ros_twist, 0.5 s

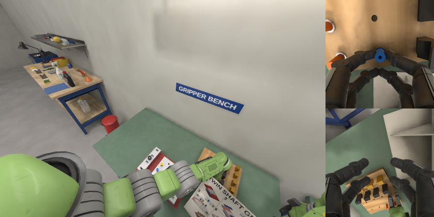R 326 -440 248, 0 0 -100, -71 70 0, 36, tips 19 -26 146, 18 26 146, -18 26 146, -18 -25 146. L 473 -187 46, 0 1 -100, -50 -87 0, 10, tips 18 13 146, 18 -13 146, -18 -7 146, -18 4 146. Base. Camera 114 25 900, 72 25 -64, 33 -94 0

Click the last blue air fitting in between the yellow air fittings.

right_twist: {linear: {x: 0.000, y: 0.000, z: 0.000}, angular: {x: 0.00, y: 0.00, z: 0.00}}
right_gripper: {position: 0.035}
right_thumb: {thumb_x: 0.000, thumb_y: 0.000, thumb_z: 0.000}
right_index: {index_x: 0.000, index_y: 0.000, index_z: 0.000}
right_middle: {middle_x: 0.000, middle_y: 0.000, middle_z: 0.000}
right_ring: {ring_x: 0.000, ring_y: 0.000, ring_z: 0.000}
left_twist: {linear: {x: -0.005, y: 0.017, z: 0.105}, angular: {x: 0.00, y: 0.00, z: 0.14}}
left_gripper: {position: 0.000}
left_thumb: {thumb_x: 0.000, thumb_y: -0.003, thumb_z: -0.001}
left_index: {index_x: 0.000, index_y: 0.005, index_z: -0.002}
left_middle: {middle_x: 0.000, middle_y: 0.004, middle_z: -0.003}
left_ring: {ring_x: 0.000, ring_y: -0.004, ring_z: -0.003}
cmd_vel: {linear: {x: 0.000, y: 0.000}, angular: {z: 0.000}}
